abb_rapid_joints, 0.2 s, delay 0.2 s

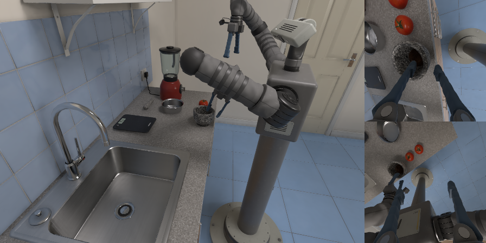R joints 135 49 -85 113 -103 146 -151, 326 -214 1298, 0 0 -100, -22 -98 0, 124. L joints 116 13 -104 134 -121 88 -3, 347 -12 1011, 32 -5 -95, -93 14 -33, 52. Camera 105 993 1563, 34 -78 -52, -91 -41 1
T_ROB_R: MoveAbsJ [134.8,49.1,-84.6,112.9,-103.1,145.7,-151.2], vmax, fine, tool0;
T_ROB_R: g_MoveTo 124.0;
T_ROB_L: MoveAbsJ [115.8,13.1,-104.1,134.0,-121.1,87.8,-2.8], vmax, fine, tool0;
T_ROB_L: g_MoveTo 51.7;

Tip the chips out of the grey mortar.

T_ROB_L: MoveAbsJ [111.0,11.1,-110.0,133.5,-128.8,85.5,1.2], vmax, fine, tool0;
